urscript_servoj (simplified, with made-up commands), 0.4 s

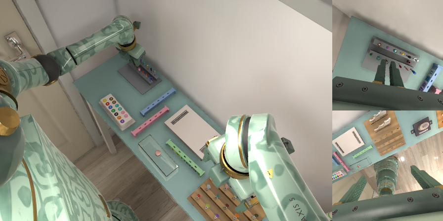R joints 113 31 -103 111 -104 98 -133, 398 -107 367, 0 0 -100, 0 -100 0, 110. L joints 21 39 -2 71 65 -96 44, 460 511 73, 18 5 -98, 42 -91 3, 11. Torso joints 439. Base. Camera 211 -182 932, 25 43 -87, 88 -48 1
right: servoj([1.9785, 0.5448, -1.8035, 1.9438, -1.8234, 1.7105, -2.3202])
right: rq_move(0)
left: servoj([0.3597, 0.6725, -0.0429, 1.2448, 1.1428, -1.6837, 0.7755])
left: rq_move(229)
set_torso([0.439])
set_base([0.000, 0.000, 0.0000])

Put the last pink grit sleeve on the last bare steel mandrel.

left: servoj([0.4084, 0.6190, -0.0281, 1.2127, 1.1218, -1.7838, 1.1097])
